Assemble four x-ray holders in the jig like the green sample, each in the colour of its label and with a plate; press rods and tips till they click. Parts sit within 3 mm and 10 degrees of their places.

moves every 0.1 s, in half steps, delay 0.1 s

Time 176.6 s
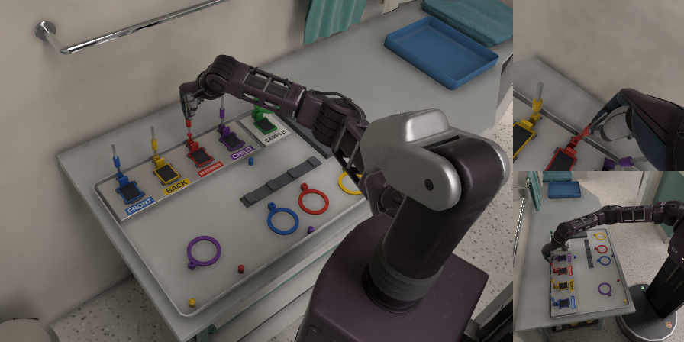C549 R472700464488599492441500581000t513532605i514546606m506536559r492534552l482533548e551660419

hold
R501494498
R501484498
R499476497
R500474496
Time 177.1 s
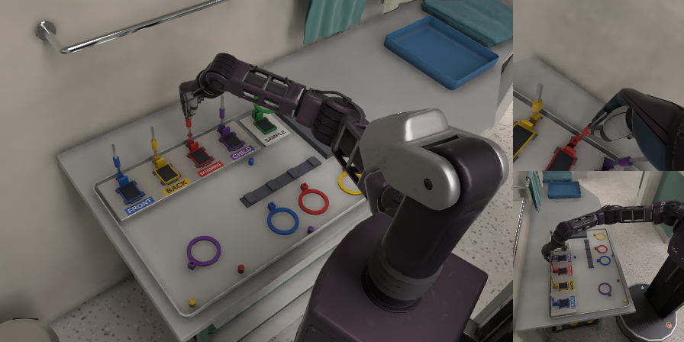C549 R472699465489599491441501581000t513532605i514546606m506536559r492534552l482533548e551659419

R502482496
hold
R501496498
hold
R499498497
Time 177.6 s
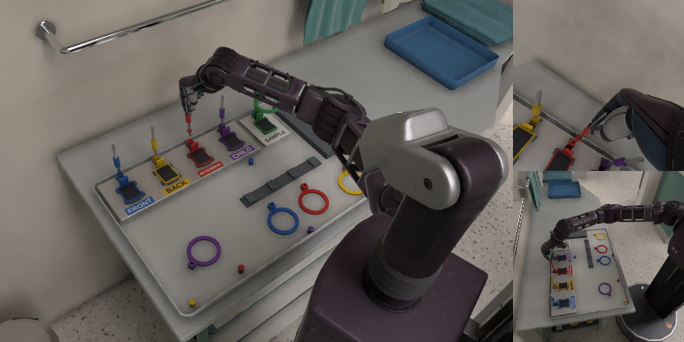C549 R472696464489599491441501581000t513532605i514546606m506536559r492534552l482533548e552658420

R499504497502502501500
R501508498502506501500
R502510496500508500500
R502512496500506500500
R500512496500506500500
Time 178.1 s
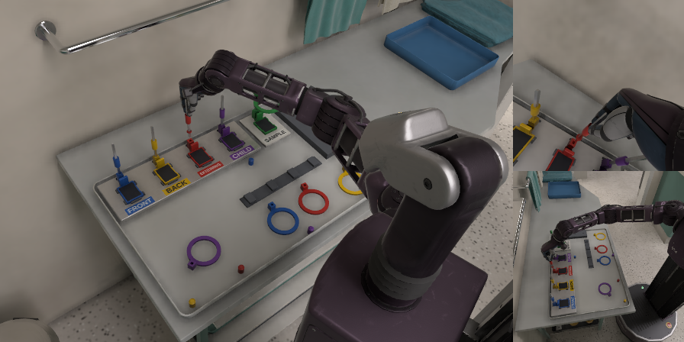C549 R472697465488599492444500583000t513532605i514546606m506536559r492534552l482533548e551659419

R499510497502506501500
R501508498
R502508496
R502508496
R501508498e501496503
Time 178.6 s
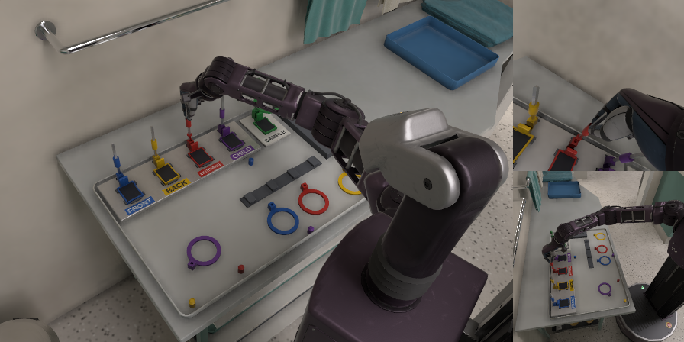C549 R472700464487599493447499585000t513532605i514546606m506536559r492534552l482533548e552660419

hold
R501508498
hold
hold
R501498498
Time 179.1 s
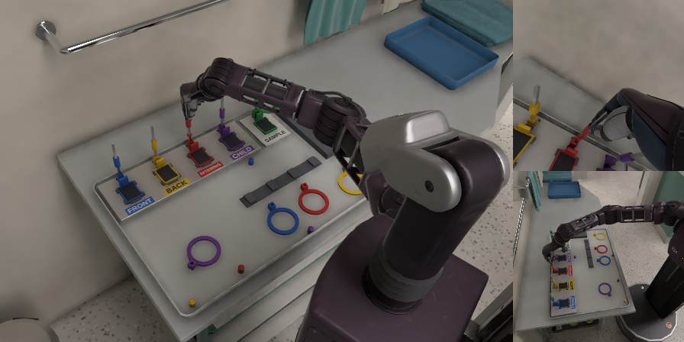C549 R472700464487599493447499585000t513533605i514546606m506536559r492534552l482533548e552660419

R501488498
R498478499
R499474497
R500482496
hold
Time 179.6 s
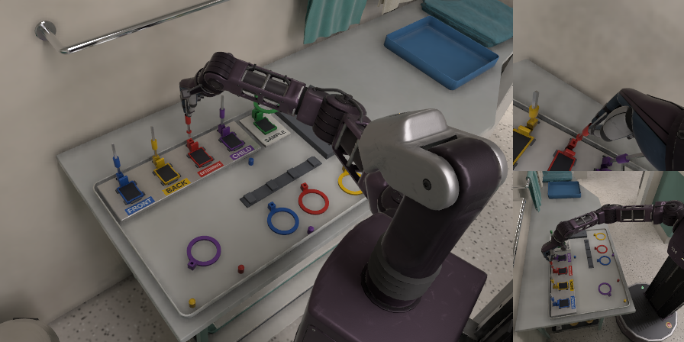C549 R472697464488599493447499585000t513532605i514546606m506536559r492534552l482533548e552658420

R501496498
hold
hold
hold
R501502498
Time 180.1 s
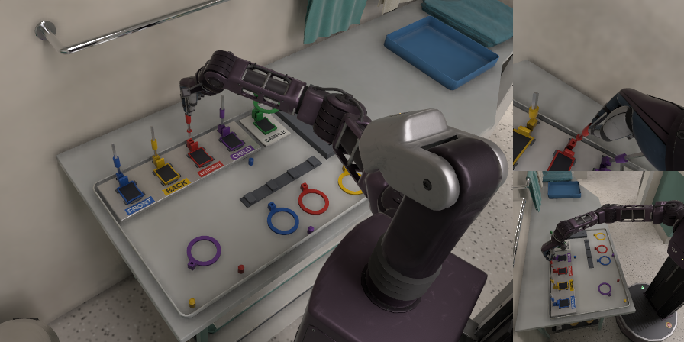C549 R472696464488599493447499585000t513532605i514546606m506536559r492534552l482533548e552658420

R501508498
R499510497499502497500
R500510496
R500508496
R502508496
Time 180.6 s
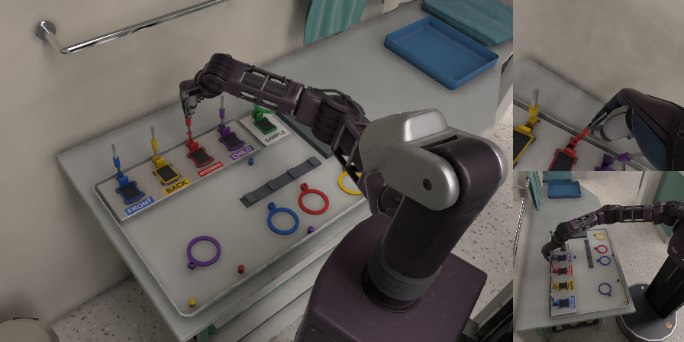C549 R472699464489599493448500585000t513532605i514546606m506536559r492534552l482533548e551659419

R501508498
R501510498
R501508498
R502506496
hold
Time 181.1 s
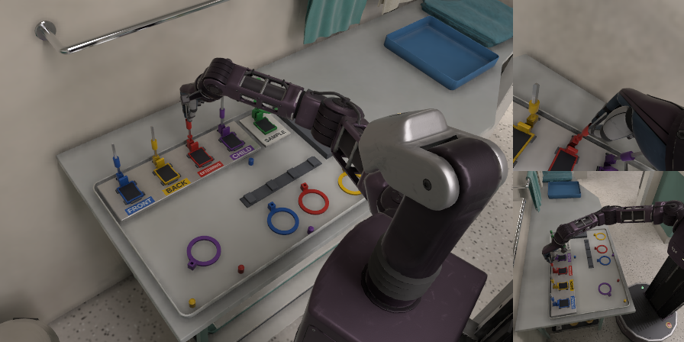C549 R472701464489599493448500585000t513532605i514546606m506536559r492534552l482533548e551660419

hold
hold
R502500496
R503504495
R503510493
R503512493
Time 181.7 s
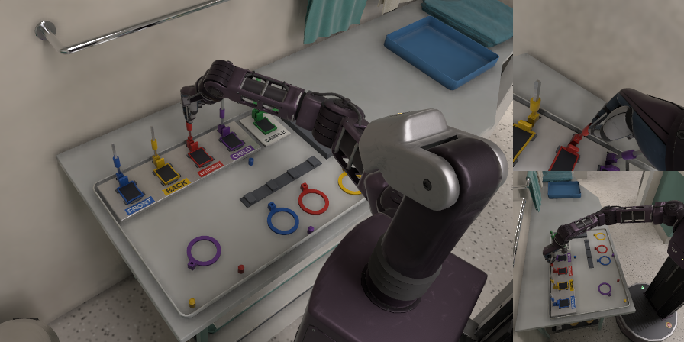C549 R472702464489599493448500585000t513532605i514546606m506536559r492534552l482533548e552660419

R503516495
R502518496
R501520498
R501526498
R501532498
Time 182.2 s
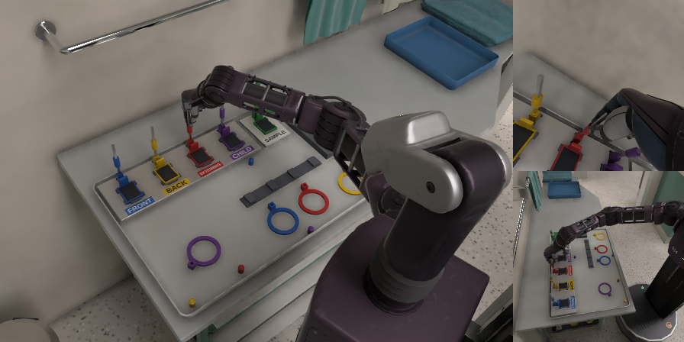C549 R473705463487599493448499585000t513532605i514546606m506536559r492534552l482533548e552662418

R501534498
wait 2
R501528498
R501522498
R501512498
R502504496
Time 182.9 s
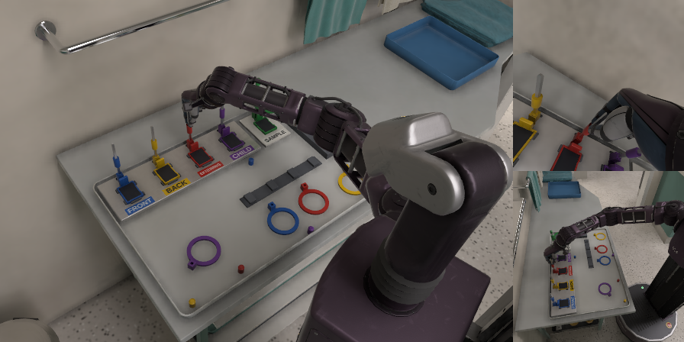C549 R473705463487599493448499585000t513532605i514546606m506536559r492534552l482533548e552662418

R500498496
R499494497
R499494497
hold
hold
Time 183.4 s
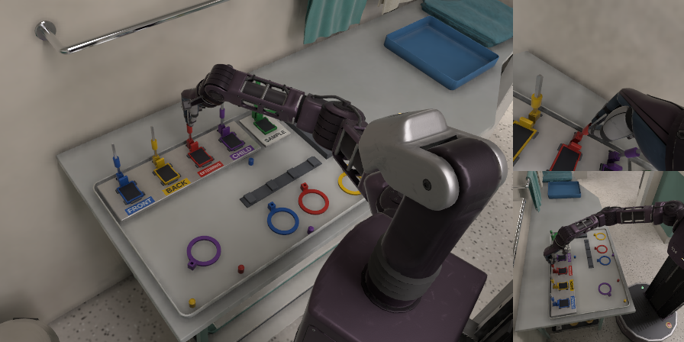C549 R473704463489599493448500585000t513532605i514546606m506536559r492534552l482533548e552662419

hold
R501500498
R501502498
hold
hold
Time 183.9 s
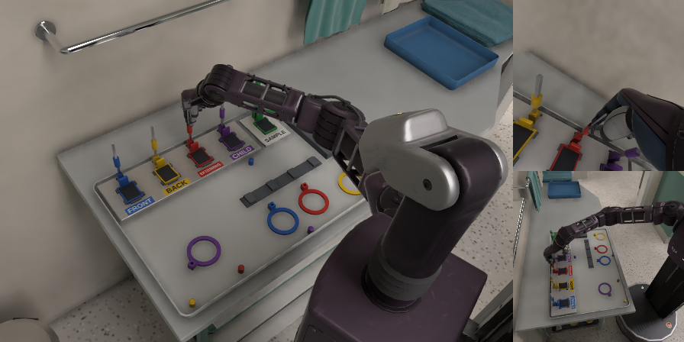C549 R473705463489599493448500585000t513532605i514546606m506536559r492534552l482533548e552662419

hold
hold
R502500496
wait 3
Rt500502499i500498499
Rt500499500i500499500
Rt500498500i500502500
Rt500496500i500504500
Rt500490500i499510499m500500501r500500501l500500501
Rt500492500i499511499m500500502r500500502
hold
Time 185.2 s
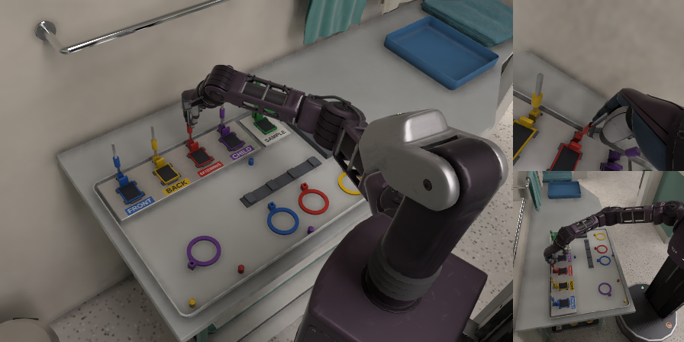C549 R473705463489599493448500585005t512526605i514552605m506536559r492534553l482533548e552662419

Ri499502500m500500502l500500502
Rm500500502r500500501
hold
Ri500498500r500500501
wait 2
R501488498t500498500i500503500
R501476498i500503500
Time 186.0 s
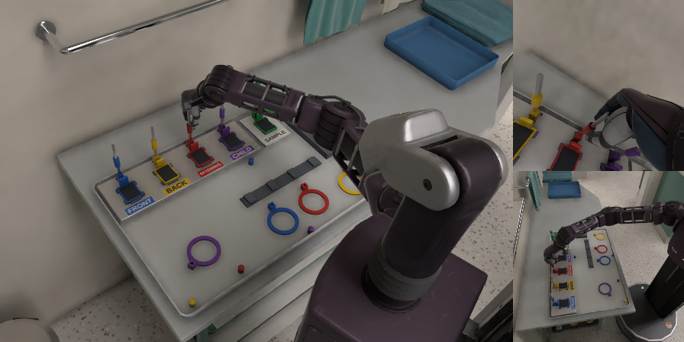C549 R473705463489599493448500585011t512522605i513556605m506536562r492534555l482533550e552662419

R501456498
R500442496500498500500
R501440489500494500500
R501448478500486500500
R504470458500474500500
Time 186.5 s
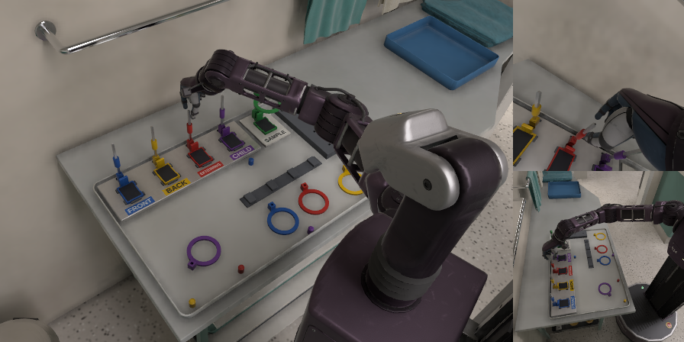C549 R473694463489599493446500584014t512521605i513559605m506536562r492534555l482533550e553658420

R505496441500460500500e537496506
R507516426500450500500
R506526419500446500500
R507530417500444500500
R507530417500442500500
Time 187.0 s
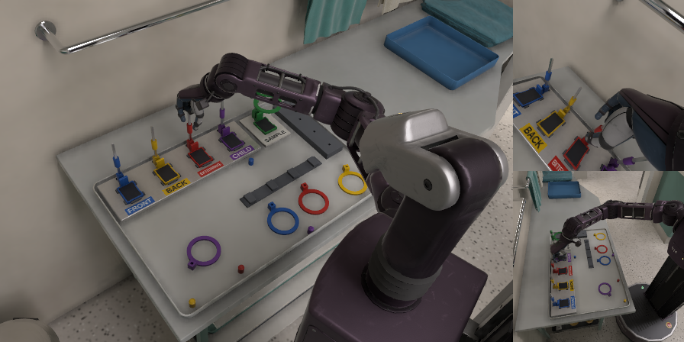C549 R474693448492599490420500560014t512521605i513559605m506536562r492534555l482533550e561658421

R506532415498442499500
R506532415498442499500
R505532417500444500500
R505532417500444500500
R506532415498444499500
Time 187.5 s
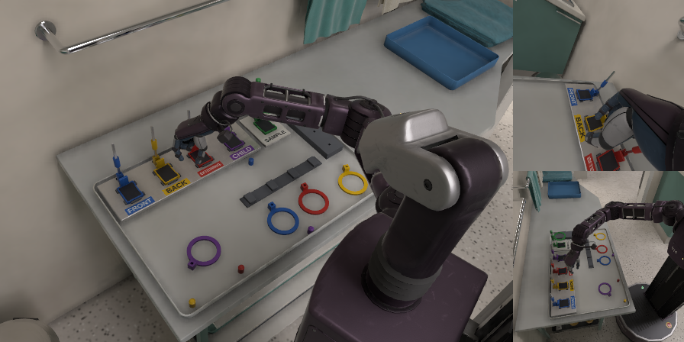C549 R476701426498599488401500512014t512521605i513559605m506536562r492534555l482533550e566662420

R508532416498442499500
R507532417500442500500
R505530417500444500500
R505530417500444500500
R506530415500444500500
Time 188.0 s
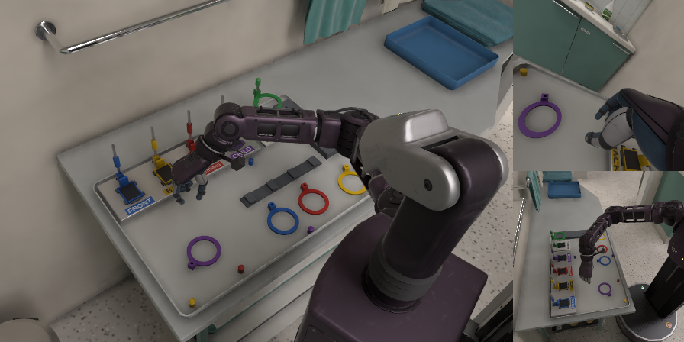C549 R478709407504599489406500466014t512521605i513559605m506536562r492534555l482533550e563667418

R507530417498444499500
R507532417498444499500e466518487
R506532426500450500500
R504530434500456500500
R504526453500470500500
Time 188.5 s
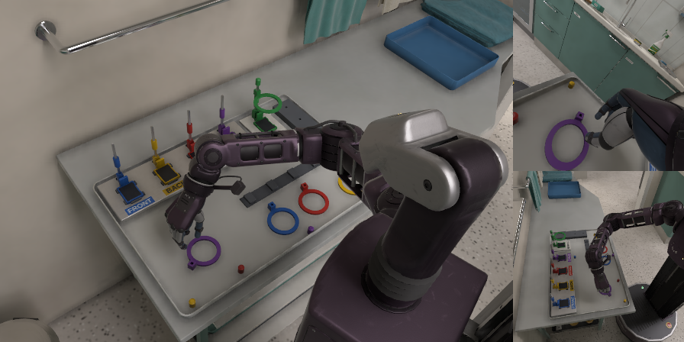C549 R480718384509599492438500422014t512521605i513559605m506536562r492534555l482533550e554672414

R504518473500482500500
R501510487
R501502494500498500500
hold
hold
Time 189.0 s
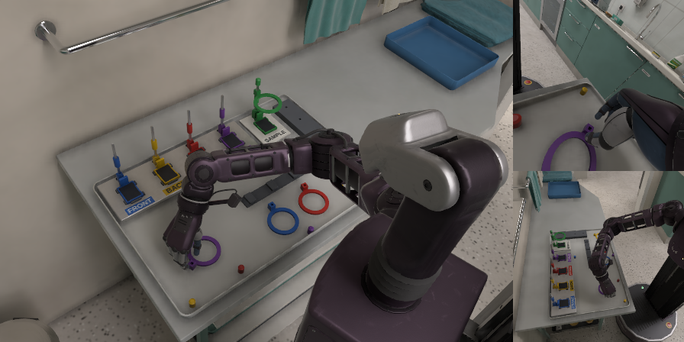C549 R481723377511599494451500413014t512521605i513559605m506536562r492534555l482533550e550675412

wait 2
R500512500
R499524502
R500526500
R499518497
R499510497
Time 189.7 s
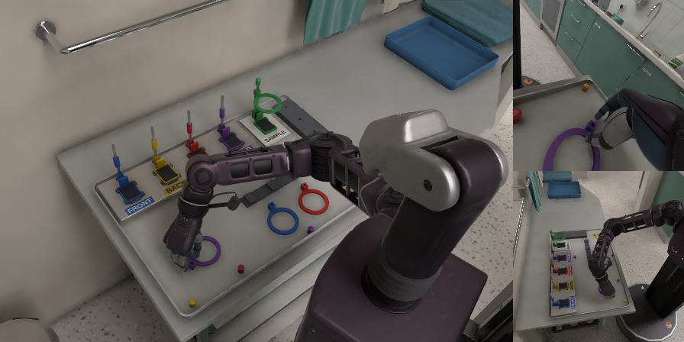C549 R481726378511599494451500413014t512521605i513559605m506536562r492534555l482533550e550677411

hold
hold
hold
Rt500507500i500495500
hold
Rt500507500i500495500
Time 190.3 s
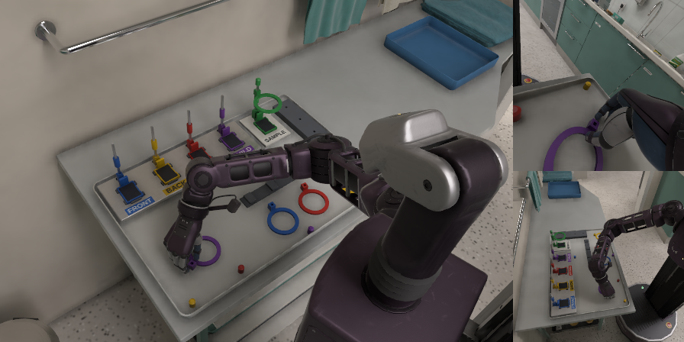C549 R481728378510599494451500413011t512523605i513557605m506536562r492534555l482533550e550677411

Rt500506499i500495500
Rt500501499i500495500
Rt501505498i501496499m500500499l500500499
Rt501506498i501496498m500500498r500500498l500500498
Rt501509498i501496498m500500497
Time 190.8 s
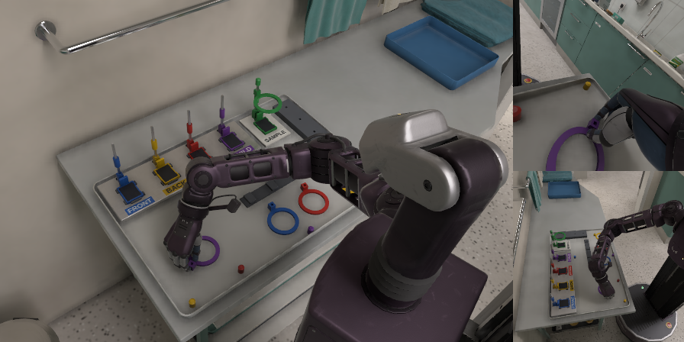C549 R481728378510599494451500413006t512526605i513553606m506536562r492534555l482533550e550677411

Rr499500498l501500498
Rt500507499i500495499m500500497r499500498
hold
R501494498
R500486500500502500500i501494499r500500499l500501499
R501474512500508500500
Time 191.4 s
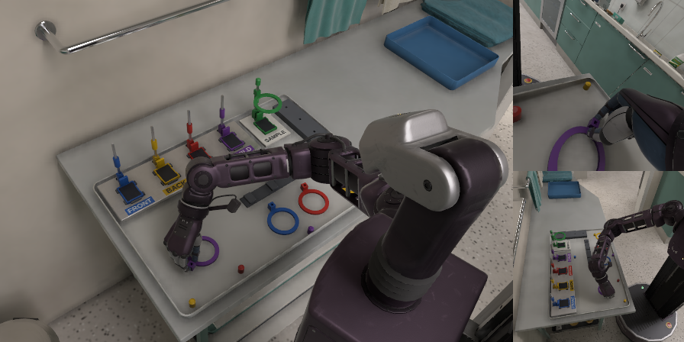C549 R481727378511599494451500413005t512528605i513554605m506537558r491534552l482533547e550677411

R503464528500516500500
R508458550500528500500
R509460572500540500500
R511462586500550500500
R511464591500552500500
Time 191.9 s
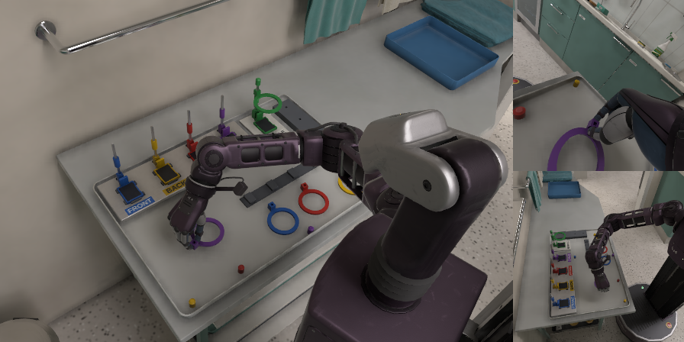C549 R482718388509599492434500425002t512529605i513552605m506536558r491534551l482534547e557672415

R512466594501552498500
R512466594501552498500
R512464594502554501500e542466513
R512464594502554501500e536464512
R512466594500552500500
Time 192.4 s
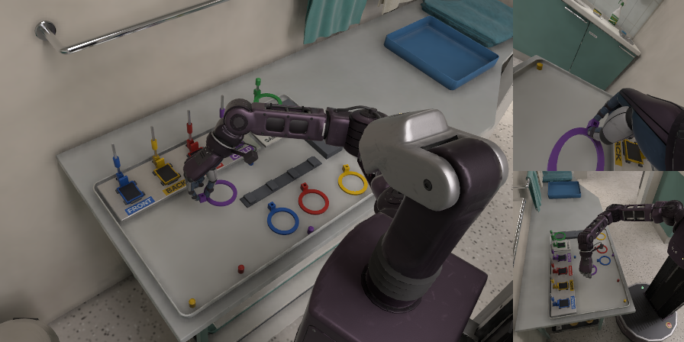C549 R485709413505599488407500464002t512529605i513552605m506536558r491534551l482534547e569665419

R512464594500552500500
R510466593502552501500
R511464591502552501500
R511464591502552501500
R512464594501554498500
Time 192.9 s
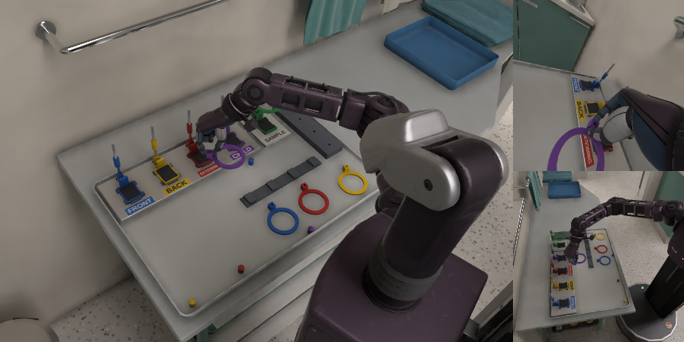C549 R488700438498599487401500511002t512529605i513552605m506536558r491534551l482534547e574658421

R513466592501554498500
R511466591503554499500
R511466591503552499500
R511466586501552498500
R510474575499550497500
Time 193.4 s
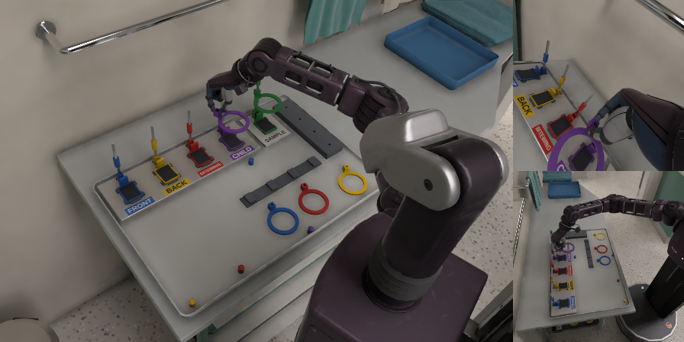C549 R491691463493599489418501557002t512529605i513552605m506536558r491534551l482534547e571654422

R509486561499544497500
R507496543500534496500
R503504521500520496500
R501506507499510497500
R500504500501504498500
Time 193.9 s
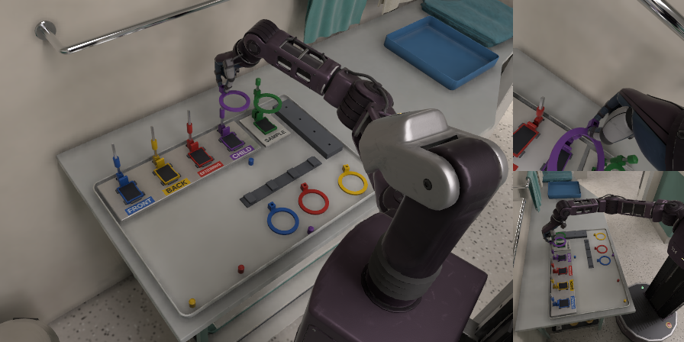C549 R493688478492599490442504581002t512529605i513552605m506536558r491534551l482534547e563652422

hold
hold
R498502495503500499500
R498506495504502500500
R498510495
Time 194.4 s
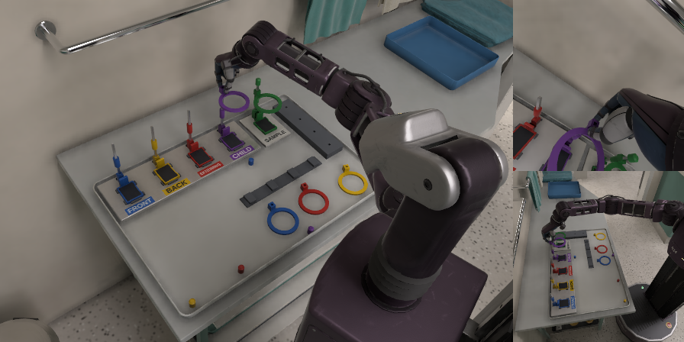C549 R493689479493599491443504582002t512529605i513552605m506536558r491534551l482534547e563652422

R500512496503502499500
R499512497
R499510497
hold
hold
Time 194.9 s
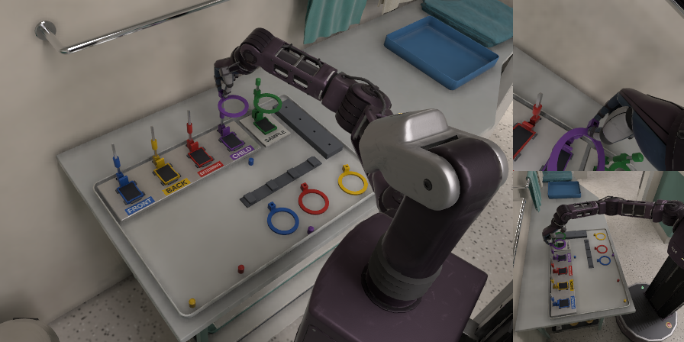C549 R492693478493600493445502583002t512529605i513552605m506536558r491534551l482534547e563653422

hold
hold
R501504498
R501510498
R501524498
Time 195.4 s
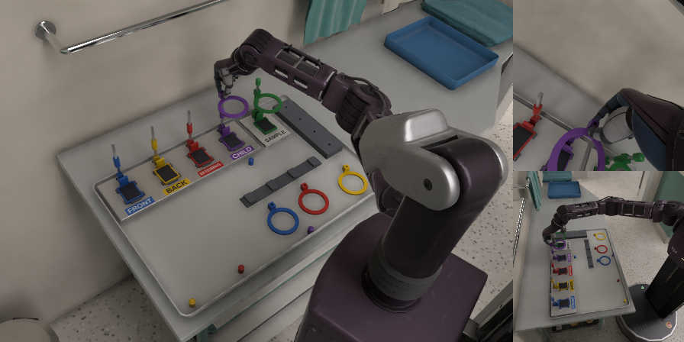C549 R493693478493600493445502583002t512529605i513552605m506536558r491534551l482534547e563654422

R501534498
R502536496
R500532496e501506498
R499522497
R501510498
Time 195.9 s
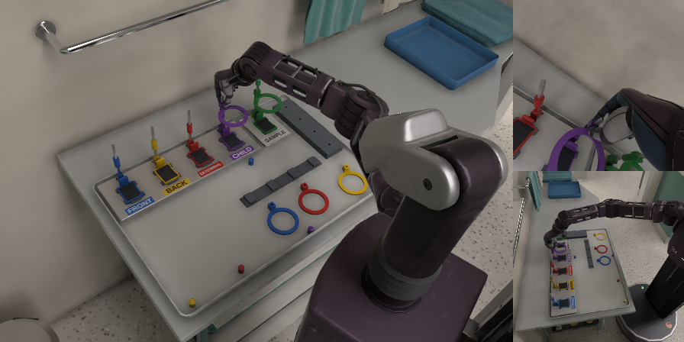C549 R493702478493600493445502583002t512529605i513552605m506536558r491534551l482534547e563657421

R500504496
hold
Rt502504499
R501500498
hold
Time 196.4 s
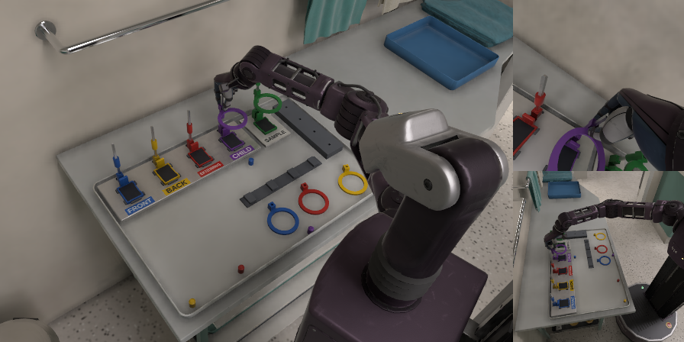C549 R492703478493600493445502583002t512529605i513552605m506536558r491534551l482534547e562657421

Rt501503499i501496499
Rt500501500i500499500
Rt500499500i500501500
Rt500497500i500503500
Rt500495500i500505500
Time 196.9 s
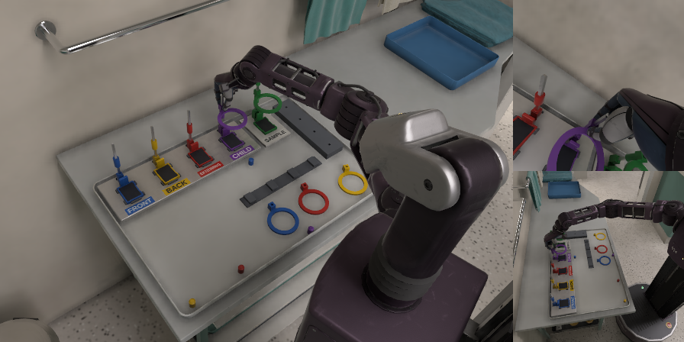C549 R493703478493600493445502583004t513529605i513553606m506536558r491534551l482534547e562657421

Rt500490500i500507500m500500502r500500502l500500501
Rt500489500i500504500m500499503l500499502
Rt500493500m500500504r500499502
Rt500499500r500500502l500499502
hold
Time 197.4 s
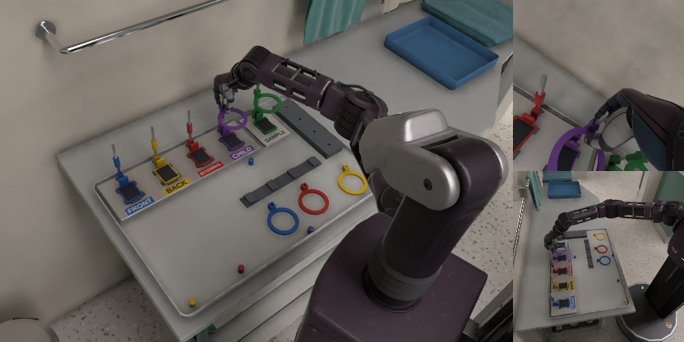C549 R493703478493600493445502583017t513518605i513559606m506536561r491534554l482533548e562657421

Rt500502500i499499500r500500502
Rl501500501
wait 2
R501488498
R501474498
R500456496
R503444495
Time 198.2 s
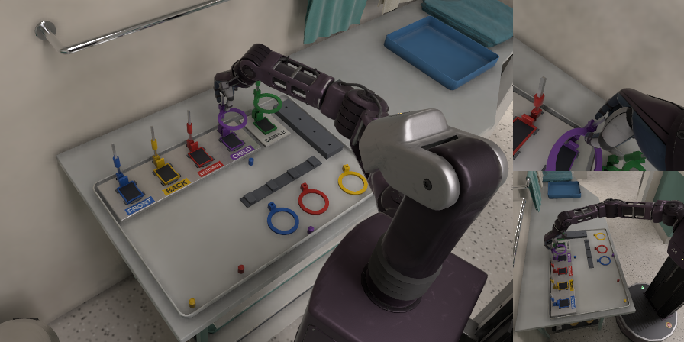C549 R493701479493600493445502583015t513520605i512559606m506536562r492534556l482533550e563656421

R515446491502502501500
R532458488501504503500
R562484480501508503500
R587508469501510503500
R603526463502512501500
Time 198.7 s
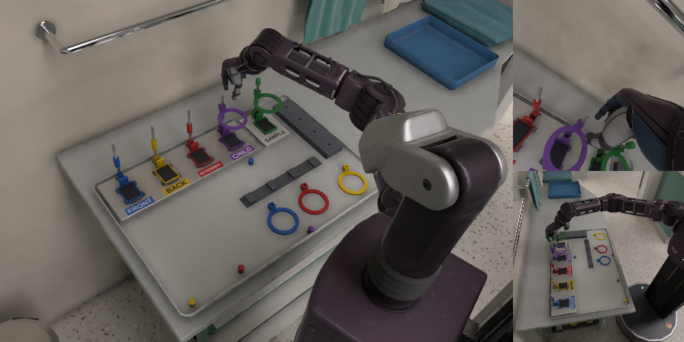C549 R499691476492599494447501585015t513520605i512559606m506536562r492534556l482533550e572652422

R610534462500512500500
R610538462499512502500
R610538462497512501500
R610542462497514501500
R610544462497514501500
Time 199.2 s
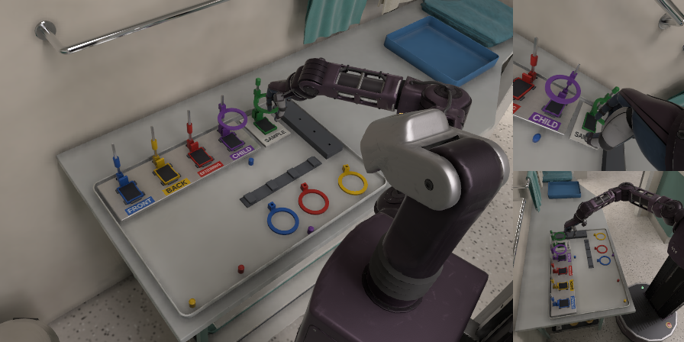C549 R527700467490599496457499590015t513520605i512559606m506536562r492534556l482533550e601645415

R607546463500512500500
R609546464500512500500
R607548463498512499500e539458467
R604548464497512501500
R597548465499512502500
